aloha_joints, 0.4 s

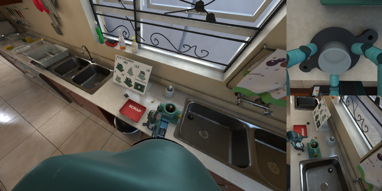R joints -3 -2 113 31 -84 132, 400 73 34, 0 0 -100, -57 -82 0, 68, tips 0 -43 153, 37 21 153, -37 21 152. Torso joints 812. Base. Camera 98 30 799, 55 24 -80, 40 -92 0
[-0.055, -0.035, 1.971, 0.534, -1.474, 2.308, 0.46, 0.000, -0.043, 0.153, 0.037, 0.021, 0.153, -0.037, 0.021, 0.152, 0.812, 0.000, 0.000, 0.000]

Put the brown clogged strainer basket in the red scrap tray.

[-0.017, 0.025, 2.127, 0.534, -1.612, 2.393, 0.48, 0.000, -0.044, 0.153, 0.037, 0.021, 0.153, -0.038, 0.022, 0.152, 0.812, 0.000, 0.000, 0.000]
